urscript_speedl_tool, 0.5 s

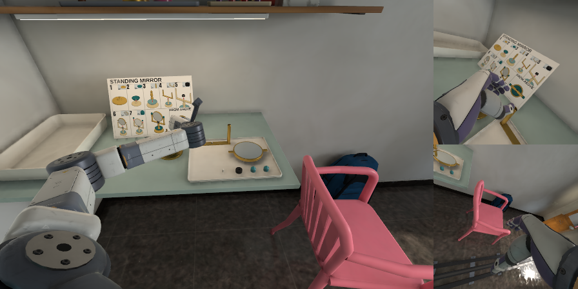R 435 265 53, 0 100 0, 44 0 90, 96, tips 15 -12 123, 21 106 124, 4 106 125, -13 107 122, -28 104 102. L -129 405 720, 21 47 86, 95 11 -29, 32, tips 15 -24 124, 21 -71 125, 4 -71 125, -12 -73 121, -28 -75 109. Base. Head 36 36. Camera 569, 0 59 81, 100 0 0

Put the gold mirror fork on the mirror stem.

speedl(in_tool([0.000, 0.000, 0.000, 0.00, 0.00, 0.00]), a=5) # right
rq_move(0) # right
set_thumb([0.000, 0.000, 0.000]) # right
set_index([0.000, 0.000, 0.000]) # right
set_middle([0.000, 0.000, 0.000]) # right
set_ring([0.000, 0.000, 0.000]) # right
set_little([0.000, 0.000, 0.000]) # right
speedl(in_tool([-0.107, 0.058, 0.068, 0.65, 0.48, -0.40]), a=5) # left
rq_move(159) # left
set_thumb([0.000, 0.000, 0.000]) # left
set_index([0.000, 0.000, 0.000]) # left
set_middle([0.000, -0.002, -0.001]) # left
set_ring([0.000, 0.000, 0.000]) # left
set_little([0.000, 0.000, 0.000]) # left
set_base([0.000, 0.000, 0.000])
set_head([0.00, 0.00])
